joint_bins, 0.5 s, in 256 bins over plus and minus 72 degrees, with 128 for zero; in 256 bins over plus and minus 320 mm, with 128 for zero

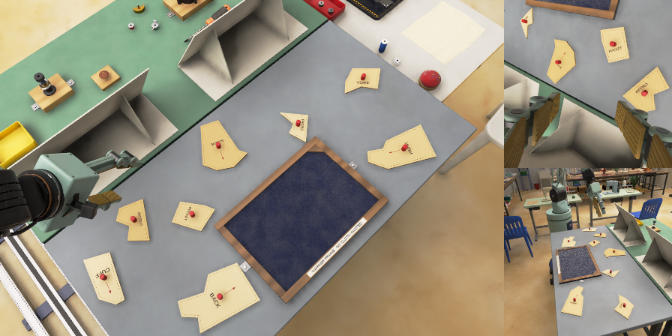R joints 15 14 140 60 -10 55, 610 -213 242, 45 -29 -85, -60 60 -52, 89. Torso joints 143. Base. Camera 208 -509 1121, 42 -1 -91, -8 -100 -3

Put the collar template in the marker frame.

110 144 132 138 97 85 65 128 128 128 128
